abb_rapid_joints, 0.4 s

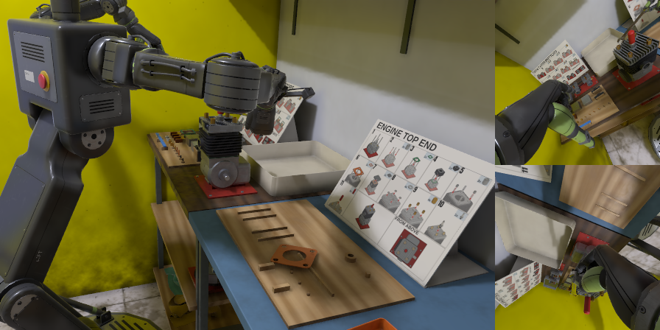R joints 77 94 -85 123 106 -42 156, 433 -291 257, 69 71 -15, -15 -7 -99, 0, tips 16 43 123, 17 53 125, 7 45 63, -10 43 55, -22 42 51. L joints 105 63 -78 133 87 -78 46, 378 167 356, 0 1 -100, -89 46 1, 72, tips 15 12 123, 15 -105 124, 6 -44 75, -10 -40 66, -21 -39 60. Torso joints 470. Base. Camera -491 -1045 559, 71 61 -35, 67 -74 4
T_ROB_R: MoveAbsJ [77.0,93.6,-84.9,123.1,105.9,-42.0,156.2], vmax, fine, tool0;
T_ROB_R: g_MoveTo 0.0;
T_ROB_R: Set_thumb [15.7,43.5,123.1];
T_ROB_R: Set_index [16.9,52.9,124.6];
T_ROB_R: Set_middle [6.6,45.2,63.0];
T_ROB_R: Set_ring [-9.8,43.2,55.4];
T_ROB_R: Set_little [-22.4,41.6,50.9];
T_ROB_L: MoveAbsJ [105.4,63.3,-77.6,133.3,86.9,-78.1,46.0], vmax, fine, tool0;
T_ROB_L: g_MoveTo 71.8;
T_ROB_L: Set_thumb [15.1,12.3,123.0];
T_ROB_L: Set_index [15.1,-105.4,123.7];
T_ROB_L: Set_middle [6.0,-43.7,74.6];
T_ROB_L: Set_ring [-9.5,-40.2,66.5];
T_ROB_L: Set_little [-21.0,-38.7,60.2];
Set_torso [470.0];
Set_base [0.0,0.0,0.0];

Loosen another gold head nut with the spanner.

T_ROB_R: MoveAbsJ [75.8,92.5,-85.5,124.3,102.4,-40.3,160.1], vmax, fine, tool0;
T_ROB_R: g_MoveTo 0.1;
T_ROB_R: Set_thumb [21.1,76.4,104.2];
T_ROB_R: Set_index [22.4,27.0,110.7];
T_ROB_R: Set_middle [6.5,45.1,62.2];
T_ROB_R: Set_ring [-9.9,43.4,55.2];
T_ROB_R: Set_little [-22.1,41.5,51.1];
T_ROB_L: g_MoveTo 71.6;
T_ROB_L: Set_thumb [15.0,11.9,123.1];
T_ROB_L: Set_index [14.9,-105.7,124.2];
T_ROB_L: Set_middle [6.5,-43.3,74.6];
T_ROB_L: Set_little [-20.7,-38.6,60.8];
